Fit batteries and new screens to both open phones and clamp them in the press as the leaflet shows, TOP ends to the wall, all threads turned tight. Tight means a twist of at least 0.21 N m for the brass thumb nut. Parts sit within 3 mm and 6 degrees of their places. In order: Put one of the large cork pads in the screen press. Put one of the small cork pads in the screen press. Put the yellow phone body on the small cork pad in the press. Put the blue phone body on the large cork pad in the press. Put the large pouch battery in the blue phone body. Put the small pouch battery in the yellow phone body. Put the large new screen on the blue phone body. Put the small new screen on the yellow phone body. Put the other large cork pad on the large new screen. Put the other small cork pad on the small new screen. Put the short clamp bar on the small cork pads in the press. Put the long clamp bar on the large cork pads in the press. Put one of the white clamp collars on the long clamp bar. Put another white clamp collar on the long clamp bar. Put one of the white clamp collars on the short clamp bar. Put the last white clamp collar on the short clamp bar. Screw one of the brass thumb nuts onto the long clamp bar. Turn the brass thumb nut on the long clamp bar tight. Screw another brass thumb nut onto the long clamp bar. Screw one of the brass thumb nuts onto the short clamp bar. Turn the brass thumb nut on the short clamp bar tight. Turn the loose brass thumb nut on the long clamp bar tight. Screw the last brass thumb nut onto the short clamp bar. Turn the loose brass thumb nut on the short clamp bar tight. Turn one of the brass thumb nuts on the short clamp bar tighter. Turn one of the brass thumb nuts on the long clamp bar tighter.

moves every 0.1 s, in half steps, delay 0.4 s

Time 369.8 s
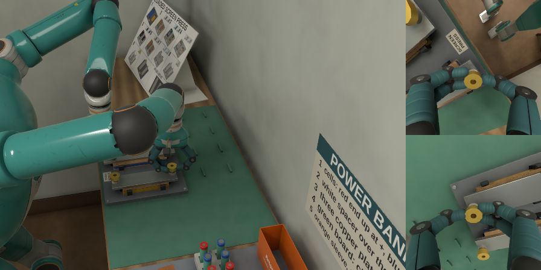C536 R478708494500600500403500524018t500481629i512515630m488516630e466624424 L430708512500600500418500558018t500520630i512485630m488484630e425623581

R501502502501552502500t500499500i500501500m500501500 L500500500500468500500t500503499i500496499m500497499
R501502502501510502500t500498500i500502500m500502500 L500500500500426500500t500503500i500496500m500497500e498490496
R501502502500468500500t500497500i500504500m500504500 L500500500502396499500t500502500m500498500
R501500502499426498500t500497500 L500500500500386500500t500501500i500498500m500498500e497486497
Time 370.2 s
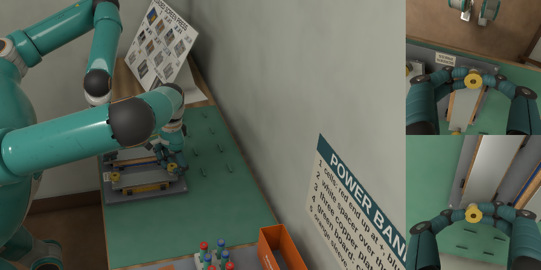C536 R477708494500600500453500588018t500480629i512515630m488516630e464621426 L430708512500600500461500592020t500521630i512484631m488483631e425624582

R501500502499398498500e505514496 L500500500500384500500t500499500i500498500
R500500500500384500500 L500500500501380502500
R500500500500382500500i500501500 L500500500501382502500m500499500e499492494
R502500499500382500500t500501500i500502500m500501500 L500500500500382500500
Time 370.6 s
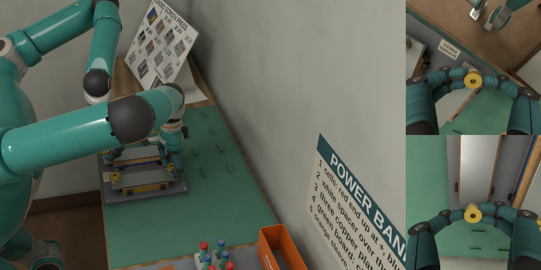C536 R477709494500600500449500586024t500477630i512518630m488519630e465622426 L430708512500600500415500553026t500524630i512480630m488480631e425622581

R500500500502382499500i500502500e504512494 L500500500502382499500e498486492
R499500498501382497500i500502500m500501500 L500500500501382502500
R500500500499382498500 L500500500500382500500e497484493
R500502500499384498500 L500500500502382499500
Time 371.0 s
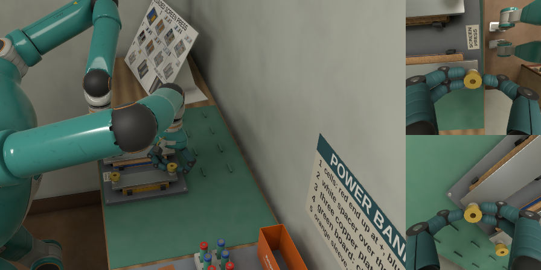C536 R478709494500600500401500517027t500476630i512519630m488520630e466626424 L430708512500600500406500466027t500523630i512479630m488479630e424619580

R500500500500382500500 L500500500501382502500e498486490
R499500498500382500500 L500502500501384502500
R502500499500382500500 L500500500502384499500e498484490
R500500500500384500500 L500500500500382500500
